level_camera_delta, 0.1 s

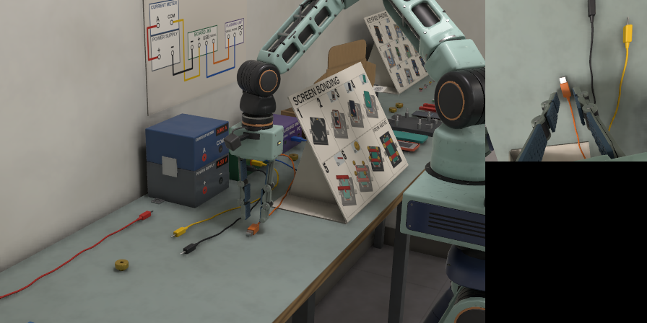R 28 610 1398, -2 100 -4, -92 0 39, 29. Base. Camera 659, 0 34 94, 100 0 0

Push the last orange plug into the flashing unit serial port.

R499504499 B500500500
